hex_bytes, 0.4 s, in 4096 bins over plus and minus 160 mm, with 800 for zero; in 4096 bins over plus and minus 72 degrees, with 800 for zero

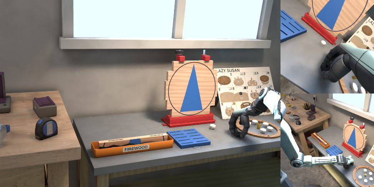R 527 615 1365, 0 100 0, -41 0 91, 35, tips 20 29 148, 31 83 150, 8 83 149, -13 48 77. Base. Camera 638, 2 31 95, 100 -6 0

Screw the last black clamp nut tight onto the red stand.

81484D5FC8068007F9D457F88068087FE7F27FE8057F18008008077CD800800800
